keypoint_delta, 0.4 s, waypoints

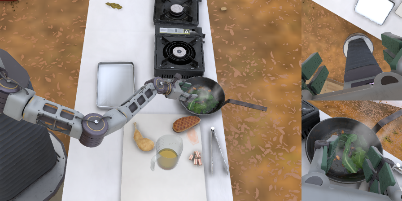R 250 1486 1102, 77 57 29, 35 -1 -94, 62. L -343 1003 1317, 0 100 0, 71 0 -71, 112. Camera 1598, 3 82 58, 100 -4 0

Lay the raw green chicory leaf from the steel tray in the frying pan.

R446428481500501500500501500 L500500500500500500500500500
